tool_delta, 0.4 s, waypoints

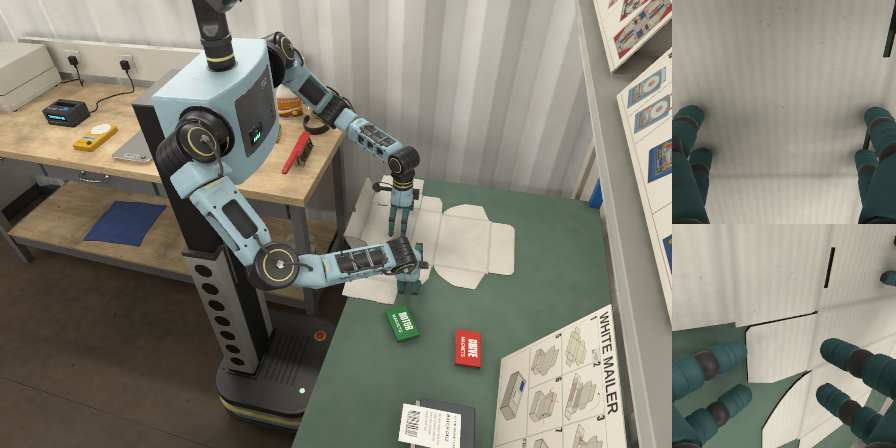R 153 957 846, 24 83 50, 16 -55 82, 46, tips 18 -31 115, 19 31 116, -19 31 116, -19 -31 116. L 147 972 1076, 0 100 0, 30 0 95, 112, tips 18 66 131, 19 -66 131, -19 -66 131, -19 66 131. Base. Camera 1846, -4 67 74, 100 6 0

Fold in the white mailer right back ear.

R488497522501498500485t500508496i500489494m500489494r500512494 L501500510500501501489t500495502i500503501m500504501r500493502 B500500500
